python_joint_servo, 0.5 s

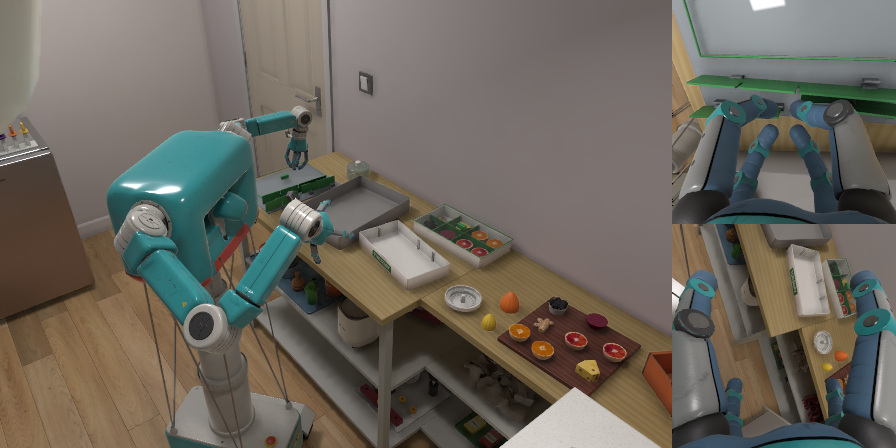R joints 59 44 -22 106 105 -85 67, 425 -95 410, -4 77 -64, 100 3 -4, 126, tips 0 -73 123, 72 0 123, 0 72 123, -72 0 123. L joints -42 59 48 77 -111 101 49, 28 747 129, -15 -12 -98, -10 99 -10, 19, tips 0 16 123, 17 0 123, 0 -16 123, -17 0 123. Torso joints 525. Base. Camera 804 -1185 1172, -25 80 -54, 96 28 -3
right.servo_j([1.021, 0.764, -0.389, 1.854, 1.824, -1.476, 1.171])
right.gripper.move(0.126)
right.move_thumb(0.000, -0.073, 0.123)
right.move_index(0.072, 0.000, 0.123)
right.move_middle(0.000, 0.072, 0.123)
right.move_ring(-0.072, 0.000, 0.123)
left.servo_j([-0.736, 1.034, 0.830, 1.348, -1.931, 1.756, 0.864])
left.gripper.move(0.019)
left.move_thumb(0.000, 0.016, 0.123)
left.move_index(0.017, 0.000, 0.123)
left.move_middle(0.000, -0.016, 0.123)
left.move_ring(-0.017, 0.000, 0.123)
torso.move(0.525)
base.move(0.000, 0.000, 0.000)

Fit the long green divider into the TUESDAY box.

right.servo_j([1.021, 0.764, -0.388, 1.854, 1.825, -1.476, 1.171])
left.servo_j([-0.711, 1.020, 0.791, 1.316, -1.932, 1.733, 0.845])
left.gripper.move(0.020)
left.move_thumb(0.000, 0.017, 0.123)
left.move_index(0.016, 0.000, 0.123)
left.move_ring(-0.016, 0.000, 0.123)
